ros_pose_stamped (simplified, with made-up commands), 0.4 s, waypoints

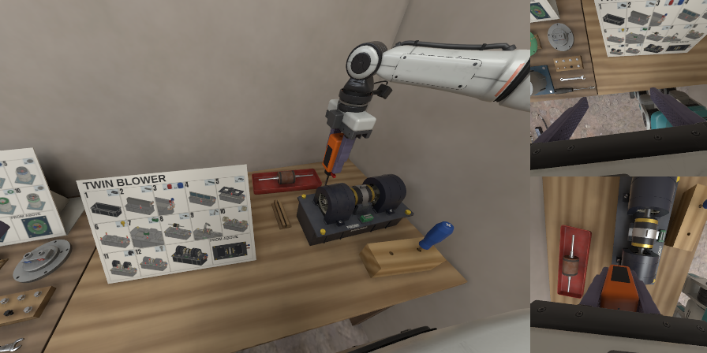R 504 -319 242, 1 1 -100, -100 5 -1, 42. L 328 321 387, 0 0 -100, 0 -100 0, 128. Base. Camera 149 -20 563, 72 -19 -67, -25 -97 0
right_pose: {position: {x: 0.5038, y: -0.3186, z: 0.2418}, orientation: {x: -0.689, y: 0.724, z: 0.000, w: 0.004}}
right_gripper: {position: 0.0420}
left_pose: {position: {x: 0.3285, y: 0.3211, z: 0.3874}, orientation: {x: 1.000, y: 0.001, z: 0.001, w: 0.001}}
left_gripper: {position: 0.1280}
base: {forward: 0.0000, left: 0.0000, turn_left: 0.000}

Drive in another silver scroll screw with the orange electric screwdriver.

right_pose: {position: {x: 0.5038, y: -0.3189, z: 0.2299}, orientation: {x: -0.689, y: 0.725, z: 0.004, w: 0.007}}
right_gripper: {position: 0.0318}
left_pose: {position: {x: 0.3300, y: 0.3204, z: 0.3874}, orientation: {x: 1.000, y: 0.001, z: 0.000, w: 0.000}}
